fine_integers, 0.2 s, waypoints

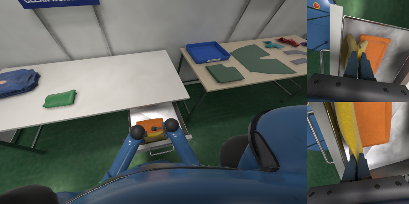R 341 -153 850, 20 0 -98, 98 0 20, 8. L 341 22 850, 20 0 -98, 98 0 20, 10. Base. Head -12 55. Camera 100 -15 1596, 56 -12 -82, -21 -98 0
34108,-15260,85044,21153,21140,2122,821,34141,2238,84974,21172,21134,2116,968,0,0,0,-2109,9606

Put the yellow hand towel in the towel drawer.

35021,-15237,83611,21588,21562,1330,690,35081,2213,83617,21441,21407,1651,613,-6,-33,-1,-2114,9605
